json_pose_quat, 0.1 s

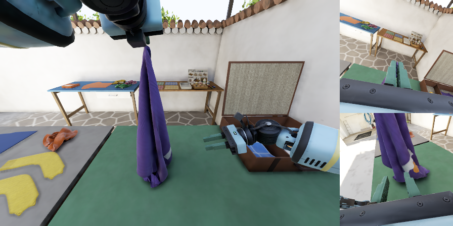R 520 -152 1070, 11 92 -37, 99 -12 1, 36. L 553 72 1428, 96 0 -27, 3 -99 10, 5. Base. Head 0 29. Camera 175 0 1398, 88 0 -48, 0 -100 0
{"right": {"position": [0.520, -0.152, 1.070], "rotation": [0.372, -0.616, -0.551, -0.423], "gripper": 0.036}, "left": {"position": [0.553, 0.072, 1.428], "rotation": [0.031, 0.794, 0.042, 0.605], "gripper": 0.005}, "base": [0.000, 0.000, 0.000], "head": [0.000, 0.498]}

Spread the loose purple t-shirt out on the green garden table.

{"right": {"position": [0.499, -0.127, 1.036], "rotation": [0.343, -0.649, -0.554, -0.393], "gripper": 0.038}, "left": {"position": [0.553, 0.072, 1.429], "rotation": [0.031, 0.794, 0.041, 0.606], "gripper": 0.003}}
